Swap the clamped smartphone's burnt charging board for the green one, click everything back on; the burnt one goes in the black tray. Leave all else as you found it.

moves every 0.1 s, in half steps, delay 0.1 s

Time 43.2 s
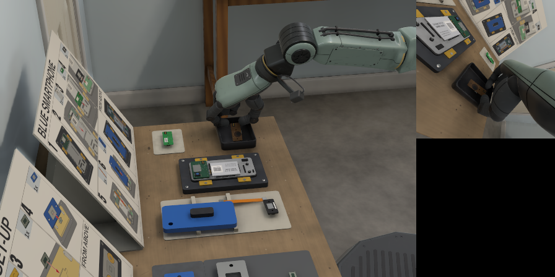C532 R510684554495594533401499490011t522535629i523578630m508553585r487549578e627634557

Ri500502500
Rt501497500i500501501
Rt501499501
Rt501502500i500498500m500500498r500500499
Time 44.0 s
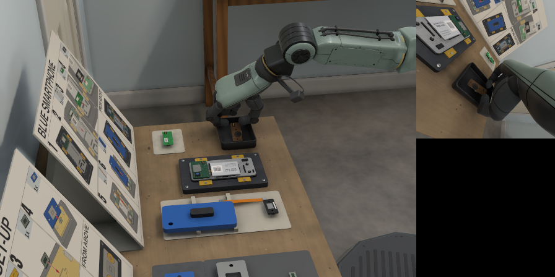C532 R510685555496594533401499490009t522537627i524577629m508552586r487549576e627634557

R497474500i500500501m500500496r500500497
R496468498t499496501i499503502m500500506r500500506
R483474499496500498500
R466486497492500499500
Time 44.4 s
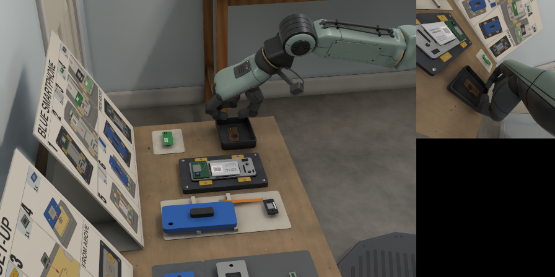C532 R509679554496594533401499489010t522536628i523578630m508552586r487548577e626634557

R442496494486500499500
R423500492482500497500
R411498491479498497500
R407498490476498497500
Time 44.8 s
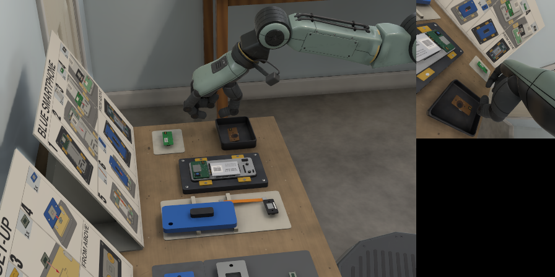C532 R495678553497598522401500489013t522534628i523580630m508552590r487549580e614633556

R409498491476500497500
R414498491477500498500
R428504493482500500500
R449512496487500500500
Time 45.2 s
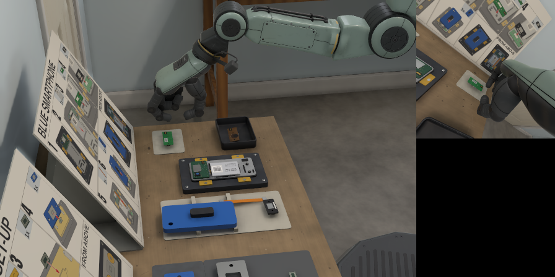C532 R476678550500600505401501489013t522534628i523580630m508552590r487549580e593628556

R472516498493500501500
R489516499
R499512498
hold
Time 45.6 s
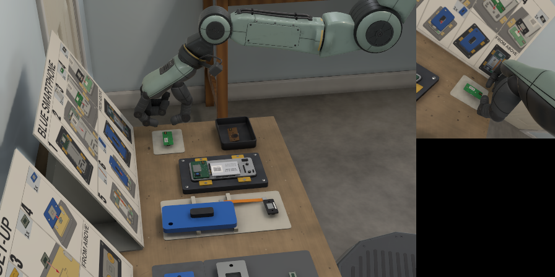C532 R470682549500600500401500489013t522534628i523580630m508552590r487549580e586625557

hold
hold
hold
R501504502
R501510502
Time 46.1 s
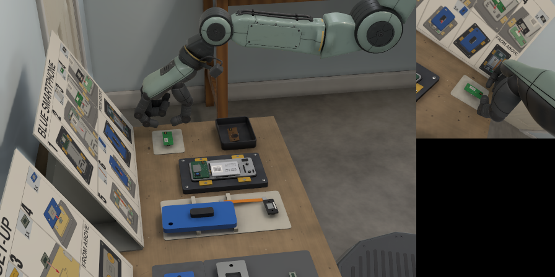C532 R470682549500600500401500489013t522534628i523580630m508552590r487549580e586625557

R501518502
R501524502
R500520500
R500512500
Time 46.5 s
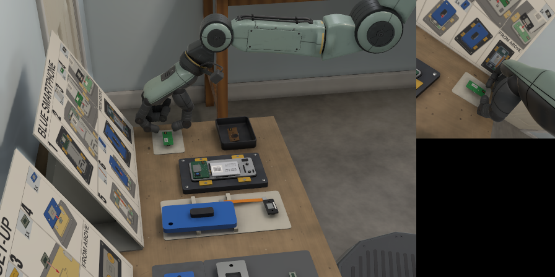C532 R471686550500600500401500489013t522534628i523580630m508552590r487549580e586625557

R500504500
hold
hold
Rt500501500i500498500
Rt501504500i501495500
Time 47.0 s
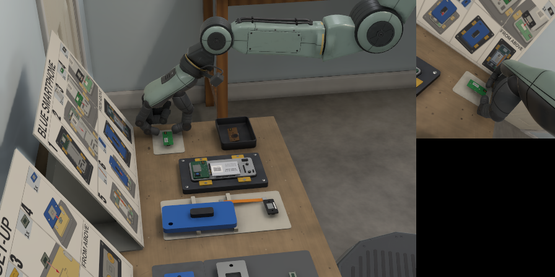C532 R471687550500600500401500489013t522534628i523580630m508552590r487549580e586625557

hold
Ri500495500
Rt500502500i500495500
Ri501495500
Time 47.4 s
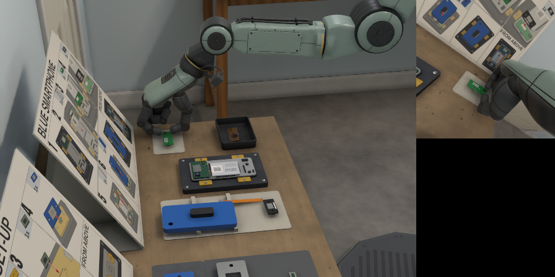C532 R471687550500600500401500489006t523538628i524574631m508552590r487549580e586625557

Rt500502500i501495500
Rt500499499i500499499m500500499r500500499
R502502499t500502499i500498498m500500497r500500497
Rm500499496r500500496
